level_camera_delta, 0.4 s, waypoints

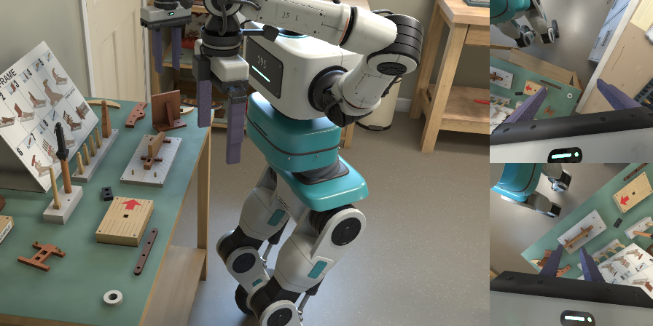R -182 577 1398, 0 100 -1, -79 0 -61, 43. L -22 485 852, 0 100 0, 42 0 -91, 128. Base. Camera 864, 3 53 85, 100 -6 0

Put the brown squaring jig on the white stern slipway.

R490540560501562500497 L500500500 B500500500
